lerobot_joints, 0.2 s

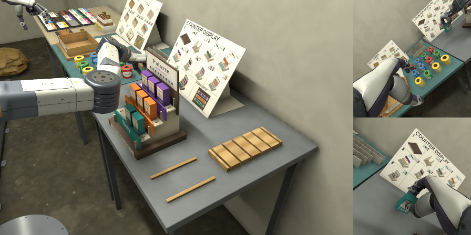R joints 78 17 -83 77 25 -74 79, 736 -59 114, 31 -6 -95, 93 -20 32, 20, tips 15 28 124, 24 63 125, 6 64 125, -10 43 56, -22 41 51. L joints 100 92 -79 114 97 -62 2, 483 395 273, 16 -7 -98, -91 37 -18, 76, tips 15 -1 125, 24 -92 125, 6 -92 125, -10 -40 66, -21 -39 59. Torso joints 652. Base. Camera 91 -929 664, 55 59 -59, 73 -68 0
{"right_j1.pos": 78.2, "right_j2.pos": 17.2, "right_j3.pos": -83.3, "right_j4.pos": 77.0, "right_j5.pos": 24.5, "right_j6.pos": -74.5, "right_j7.pos": 78.7, "right_grip.pos": 21, "right_thumb_x.pos": 15.1, "right_thumb_y.pos": 28.3, "right_thumb_z.pos": 124.3, "right_index_x.pos": 23.9, "right_index_y.pos": 63.3, "right_index_z.pos": 125.4, "right_middle_x.pos": 6.1, "right_middle_y.pos": 63.8, "right_middle_z.pos": 125.0, "right_ring_x.pos": -10.0, "right_ring_y.pos": 43.2, "right_ring_z.pos": 55.7, "right_little_x.pos": -21.7, "right_little_y.pos": 41.4, "right_little_z.pos": 51.0, "left_j1.pos": 100.4, "left_j2.pos": 91.9, "left_j3.pos": -79.3, "left_j4.pos": 114.4, "left_j5.pos": 97.2, "left_j6.pos": -62.1, "left_j7.pos": 2.3, "left_grip.pos": 79, "left_thumb_x.pos": 15.0, "left_thumb_y.pos": -1.2, "left_thumb_z.pos": 124.6, "left_index_x.pos": 23.8, "left_index_y.pos": -92.4, "left_index_z.pos": 125.3, "left_middle_x.pos": 6.0, "left_middle_y.pos": -92.5, "left_middle_z.pos": 124.9, "left_ring_x.pos": -10.1, "left_ring_y.pos": -40.3, "left_ring_z.pos": 65.9, "left_little_x.pos": -21.4, "left_little_y.pos": -39.3, "left_little_z.pos": 59.2, "t1.pos": 652.3, "forward.pos": 0.0, "left.pos": 0.0, "turn_left.pos": 0.0}

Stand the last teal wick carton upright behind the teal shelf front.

{"right_j1.pos": 80.2, "right_j2.pos": 22.9, "right_j3.pos": -83.5, "right_j4.pos": 90.8, "right_j5.pos": 26.6, "right_j6.pos": -82.4, "right_j7.pos": 81.5, "right_grip.pos": 6, "right_thumb_x.pos": 16.2, "right_thumb_y.pos": 40.6, "right_thumb_z.pos": 120.9, "right_index_x.pos": 22.9, "right_index_y.pos": 56.8, "right_index_z.pos": 123.6, "right_middle_x.pos": 5.9, "right_middle_y.pos": 58.4, "right_middle_z.pos": 123.2, "right_ring_x.pos": -10.1, "right_ring_y.pos": 43.5, "right_ring_z.pos": 55.5, "right_little_x.pos": -21.2, "right_little_y.pos": 40.9, "right_little_z.pos": 51.8, "left_j1.pos": 100.5, "left_j2.pos": 91.8, "left_j3.pos": -79.2, "left_j4.pos": 114.4, "left_j5.pos": 97.2, "left_j6.pos": -62.2, "left_j7.pos": 2.4, "left_grip.pos": 79, "left_thumb_x.pos": 15.1, "left_thumb_y.pos": -1.4, "left_thumb_z.pos": 123.8, "left_index_x.pos": 23.8, "left_index_y.pos": -92.6, "left_index_z.pos": 125.3, "left_middle_x.pos": 6.0, "left_middle_y.pos": -92.6, "left_middle_z.pos": 124.9, "left_ring_x.pos": -10.1, "left_ring_y.pos": -40.2, "left_ring_z.pos": 65.7, "left_little_x.pos": -21.2, "left_little_y.pos": -39.1, "left_little_z.pos": 58.9, "t1.pos": 651.3, "forward.pos": 0.0, "left.pos": -0.1, "turn_left.pos": 0.0}
